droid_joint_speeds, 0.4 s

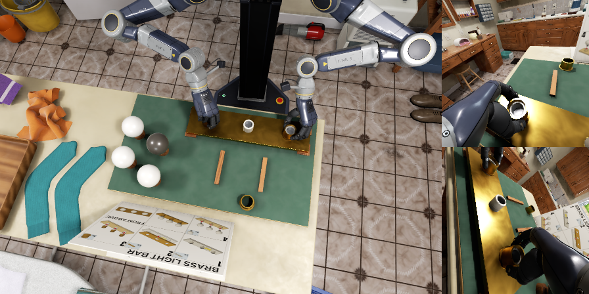R joints 66 68 -108 126 33 -61 28, 406 -147 929, 15 -17 -97, 77 63 1, 35, tips 15 22 124, 25 74 125, 4 71 125, -10 43 56, -22 42 51. L joints 56 76 -121 128 12 -79 139, 423 162 929, 29 -35 -89, -77 -64 0, 37, tips 15 -19 124, 25 -70 125, 8 -71 125, -10 -43 56, -22 -42 51. Torso joints 615. Base. Camera 841 16 1895, -32 -10 -94, -13 99 -6

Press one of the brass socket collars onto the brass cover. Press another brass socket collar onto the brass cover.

[0.02, -0.11, -0.15, -0.12, -0.16, 0.11, -0.01, 0.80, -0.001, -0.011, 0.013, 0.000, 0.006, 0.005, 0.001, 0.007, 0.005, 0.000, 0.000, 0.000, 0.000, 0.000, 0.000, 0.00, -0.12, -0.14, -0.15, -0.16, 0.09, 0.03, 0.78, -0.002, 0.027, 0.020, 0.001, -0.014, 0.008, 0.002, -0.015, 0.010, 0.000, 0.000, 0.000, -0.001, 0.000, -0.003, -0.001, 0.000, 0.000, 0.000]
